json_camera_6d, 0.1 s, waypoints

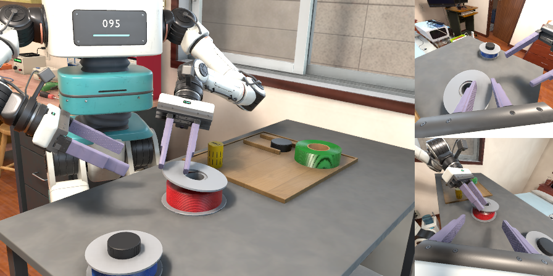R -181 39 884, 82 43 39, 26 32 -91, 109. L -71 57 936, -14 84 -53, -98 -20 -7, 42. Base. Camera 443, 4 -95 -32
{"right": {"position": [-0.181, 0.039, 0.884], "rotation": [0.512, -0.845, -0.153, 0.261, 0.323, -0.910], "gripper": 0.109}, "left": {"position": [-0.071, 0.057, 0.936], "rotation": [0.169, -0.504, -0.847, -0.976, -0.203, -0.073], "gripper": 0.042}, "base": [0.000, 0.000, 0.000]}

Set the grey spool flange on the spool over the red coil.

{"right": {"position": [-0.181, 0.038, 0.884], "rotation": [0.512, -0.845, -0.153, 0.261, 0.322, -0.910], "gripper": 0.109}, "left": {"position": [-0.071, 0.060, 0.937], "rotation": [0.168, -0.505, -0.847, -0.977, -0.202, -0.074], "gripper": 0.036}, "base": [0.000, 0.000, 0.000]}
